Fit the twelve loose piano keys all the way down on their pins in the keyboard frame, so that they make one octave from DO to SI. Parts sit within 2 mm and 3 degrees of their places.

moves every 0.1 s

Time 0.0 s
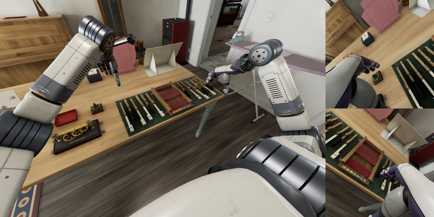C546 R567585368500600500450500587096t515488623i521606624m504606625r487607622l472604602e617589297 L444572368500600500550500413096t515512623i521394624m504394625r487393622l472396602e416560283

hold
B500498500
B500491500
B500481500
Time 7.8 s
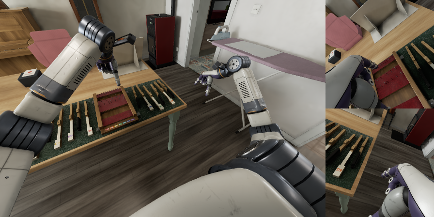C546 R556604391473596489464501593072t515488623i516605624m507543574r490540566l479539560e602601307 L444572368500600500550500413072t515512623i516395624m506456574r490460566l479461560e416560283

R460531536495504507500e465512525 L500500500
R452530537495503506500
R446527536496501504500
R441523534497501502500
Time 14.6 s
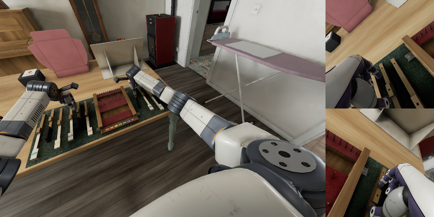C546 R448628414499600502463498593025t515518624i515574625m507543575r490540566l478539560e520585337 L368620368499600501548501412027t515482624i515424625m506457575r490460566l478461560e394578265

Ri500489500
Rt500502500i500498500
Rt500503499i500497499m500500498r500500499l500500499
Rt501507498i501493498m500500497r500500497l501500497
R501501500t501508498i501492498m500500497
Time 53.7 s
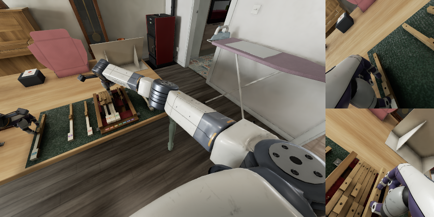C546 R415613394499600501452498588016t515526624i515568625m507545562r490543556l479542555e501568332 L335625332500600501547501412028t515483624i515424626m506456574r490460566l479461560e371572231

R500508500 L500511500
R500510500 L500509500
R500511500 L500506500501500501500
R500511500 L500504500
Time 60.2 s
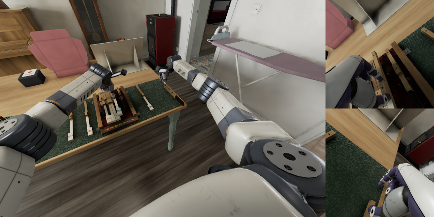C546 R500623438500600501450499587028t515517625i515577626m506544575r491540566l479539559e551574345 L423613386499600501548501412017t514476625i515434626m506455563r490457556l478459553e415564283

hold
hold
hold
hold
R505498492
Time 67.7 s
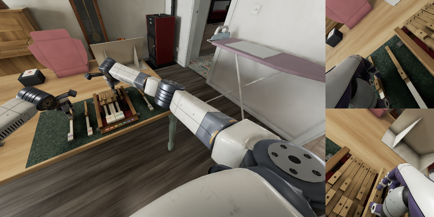C546 R421612397499600501452498588017t515524624i515566625m507545562r490543556l479542555e506570335 L377618351499600501549502413028t515483624i515424625m506457574r490460566l478461559e377568246

hold
R499501500499499499500
R499503501
R499506501
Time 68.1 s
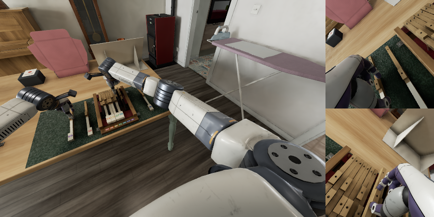C546 R421613397500600500451500587017t515524624i515566625m507545562r490543556l479542555e505570334 L376618351499600501549502413028t515483624i515424625m506457574r490460566l478461559e377568246

R500508501
R501510500
R500511500
R500511500
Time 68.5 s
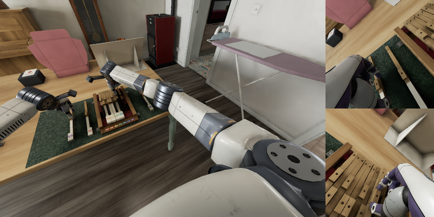C546 R421617397500600500451500587017t515524624i515566625m507545562r490543556l479542555e505572334 L376618351499600501549502413028t515483624i515424625m506457574r490460566l478461559e377568246

R500510500e500501500
R500508500
R501506500
hold
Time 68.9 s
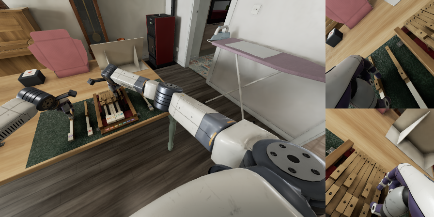C546 R421620397500600500451500587017t515524624i515566625m507545562r490543556l479542555e505572333 L376618351499600501549502413028t515483624i515424625m506457574r490460566l478461559e377568246

R500501500
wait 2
Rt501508498i501492498l500499500
Rt500503500i500497500l500499500
Rt500499500i500501500l500501500
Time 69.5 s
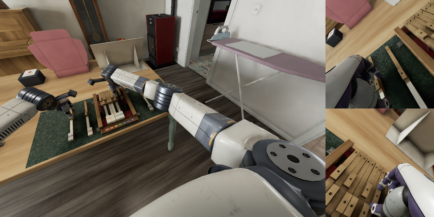C546 R421620397500600501451499587018t515523625i515566626m507545562r490543556l479541555e505572333 L376618351499600501549502413028t515483624i515424625m506457574r490460566l478461559e377568246

Rt500497500i500503500l500501500
Rt500495500i500505500
Rt500492500i500510500m500499505r500498503l501498502
Rt500494500i500511500m500498507r500499503l501498503
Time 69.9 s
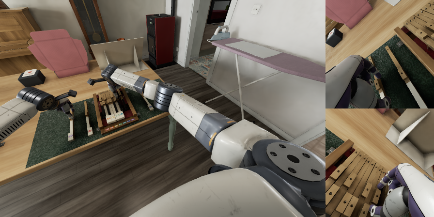C546 R421620397500600500451500587027t515517625i515574626m507544565r490542558l479541556e505572333 L376618351499600501549502413028t515483624i515424625m506457574r490460566l478461559e377568246

Rt500497500i500510499m500499508r500498506l500499502
Ri500502500m499500506r500499504l500500502
Ri500498500m499500505r500500502l500499501
R500499500t501501500r500500502l500499502
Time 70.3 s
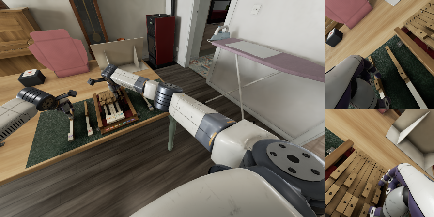C546 R421620397500600500451500587030t514515625i515578625m506543573r490541562l479540559e505572333 L376618351499600501549502413028t515483624i515424625m506457574r490460566l478461559e377568246

R501491501i500498500m500500502l500499501 L503501504
R505482502t500504500i500497500r500499504 L506503508
R520480506t501508499i501493499m500500499r500500501l501500499 L509504512
R535485510t500501500i500499500m500500501r500500502l501500500 L511505515
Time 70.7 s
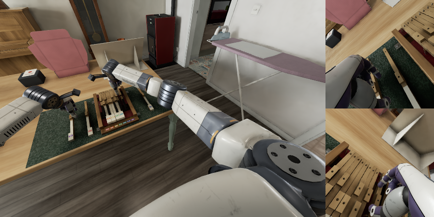C546 R426614399500600501451499587023t515521624i515573625m506543573r490541565l479539559e509571336 L379619355500600501549501413028t515483624i515424625m506457574r490460566l478461559e379569249

R546493514i500502500 L512506517
R549498515m500500501 L512507517500499500500
R550501514500500500500e549505513 L509507514
R548500513 L507507510
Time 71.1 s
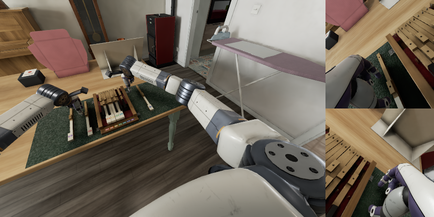C546 R446613404500600501451499587027t515518625i515576625m506543575r491541566l479539559e528574342 L383621361500600501549501413028t515483624i515424625m506457574r490460566l478461559e383570256

R548503514 L504507506
R545507513 L502506503
R534516510 L500504501
R521522506
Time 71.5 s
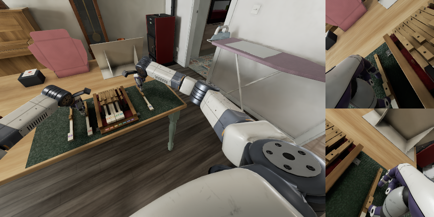C546 R461617409500600501451499587027t515518625i515577625m506543575r491541566l479539559e543577344 L384623362499600501549501413028t515483624i515424625m506457574r490460566l478461559e384571257

R510523503500500500500
R504517501
R500509500 L500500500
R500504500
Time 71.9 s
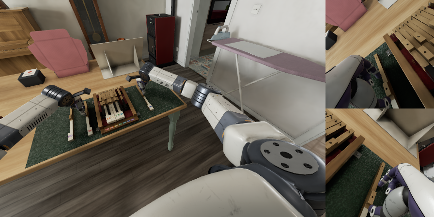C546 R463623410499600501451499587027t515518625i515577625m506543575r491541566l479539559e545580343 L384624362499600501549501413028t515483624i515424625m506457574r490460566l478461559e385571257

hold
hold
hold
L500504500
L500508500
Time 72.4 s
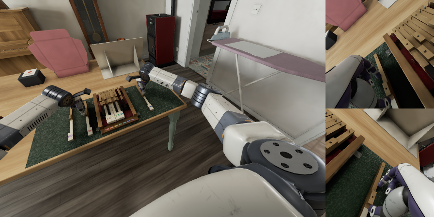C546 R463623410500600501451499587027t515518625i515577625m506543575r491541566l479539559e545580343 L384624362499600501549501413028t515483624i515424625m506457574r490460566l478461559e385572258

L500511500
L500510500
L500509500
L500507500500500501500
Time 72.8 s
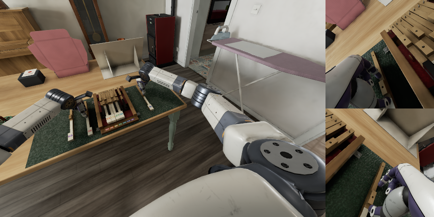C546 R463623410500600501451499587027t515518625i515577625m506543575r491541566l479539559e545580343 L384628362499600501549501413028t515483624i515424625m506457574r490460566l478461559e385573258

hold
Lt500500501
hold
hold
Lt500489500i500512500
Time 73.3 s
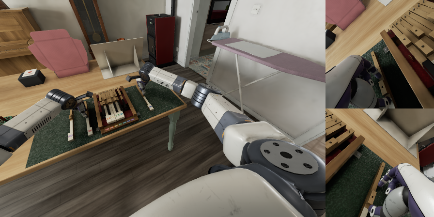C546 R463623410499600501451499587027t515518625i515577625m506543575r491541566l479539559e545580343 L384628362499600501549502413027t515482625i515424625m506457574r490460566l478461559e385574258

Lt500488500
Lt500488500i500511500
Lt501496499i501503499
Lt501493498i501507498m500500497r500500497l501500498
Lt501491497i501508497
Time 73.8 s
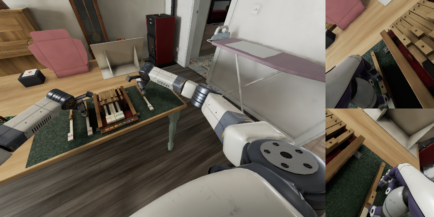C546 R463623410499600501451499587027t515518625i515577625m506543575r491541566l479539559e545580343 L384628362499600501549502413016t515476624i515432625m507456573r490460565l479461558e385574258

L500497500t501488497i501510497m500500497r500500497l501500497
L500486500t501489498i501510498m500500497r500500497e497490500
L501469501m500500497l501500498
L504456503m500500497r500500497l501500498
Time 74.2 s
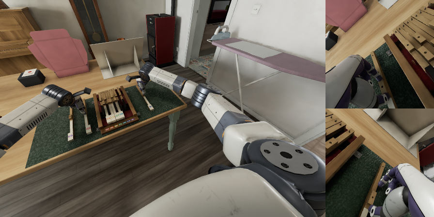C546 R463623410500600501451499587027t515518625i515577625m506543575r491541566l479539559e546580343 L384621362499600501549502413015t515475624i515432625m507456569r490460561l479461556e385570258

L515456509m500500497l500500498
L528468519m500500497r500499497l500500498
L536483525500501500500
L537495525m500500497r500499497l500499498e525494526
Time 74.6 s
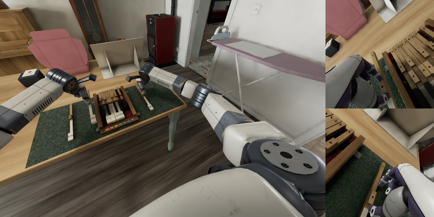C546 R463623410500600501451499587027t515518625i515577625m506543575r491541566l479539559e545580343 L395609370499600502549502413015t515475624i515432625m507456566r490459558l479461553e390565265

R500500500 L528504518
L518509511500500500500
L508510505m500499499r500499499l500499499
hold
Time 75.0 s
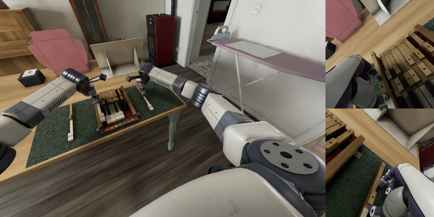C546 R463623410500600501451499587027t515518625i515577625m506543575r491541566l479539559e545580343 L402612374499600501549502413016t515475624i515432625m507456564r490459557l478459552e396565271

hold
L500500500r499499499l500499499
hold
Lt500490498l501500502
Ll501500502
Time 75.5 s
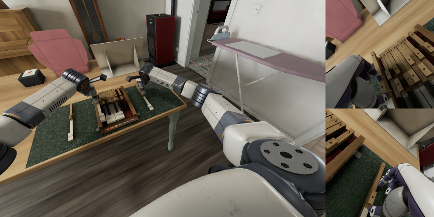C546 R463623410500600501451499587027t515518625i515577625m506543575r491541566l479539559e545580343 L402613375499600501549502413016t515475624i515432625m507455563r489457556l478458552e396565271

hold
Lt501490498l501500502
hold
hold
Ll501500502
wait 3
R500504500 L500502500500501498500
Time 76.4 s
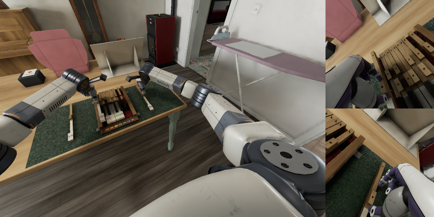C546 R463623410500600501451499587027t515518625i515577625m506543575r491541566l479539559e545580343 L402613375499600502549502413016t514475624i515433625m507455563r489457556l479458555e396565271

R500508500 L500503500
R500511500 L499506500499501498500
R500511500 L500508500
R500509500501501501500 L500510500
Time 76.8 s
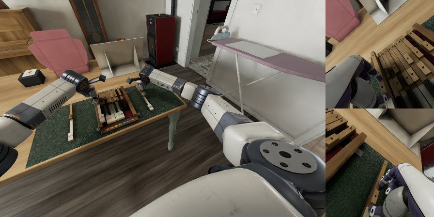C546 R463627410500600501451499587027t515518625i515577625m506543575r491541566l479539559e545582342 L402615375501600501547500412016t514475624i515433625m507455563r489457556l479458555e396567270

R500507500 L500511500
L500511500
L500511500501500501500
L500509500
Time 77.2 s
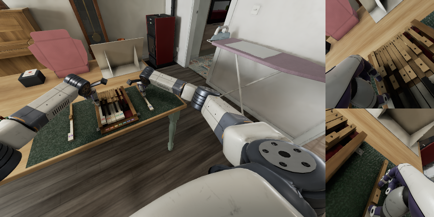C546 R463628410499600502452498588027t515518625i515577625m506543575r491541566l479539559e545583342 L402619375501600501547501412016t514475624i515433625m507455563r489457556l479458555e397569271

L500507500
hold
hold
Rt500507500i500494500 Lt501492499i501507499l500501501
